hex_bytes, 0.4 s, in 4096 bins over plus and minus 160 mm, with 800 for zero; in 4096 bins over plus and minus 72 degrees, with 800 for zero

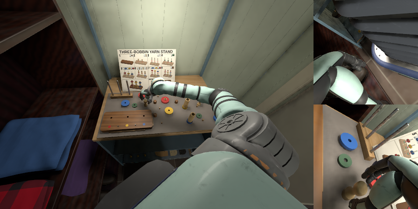R -57 549 479, 0 100 0, -77 0 64, 42, tips 12 12 104, 18 67 105, 3 67 106. L -211 968 -208, 4 96 -28, 13 -28 -95, 81, tips 13 10 103, 18 -89 104, 3 -90 105. Base. Head -36 48. Camera 1435, 3 77 63, 100 -4 0

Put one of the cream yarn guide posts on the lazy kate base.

800800800800800800AAC8028298018007C58018007C5804800800800800800800000800800800800800800800800800800800800800800
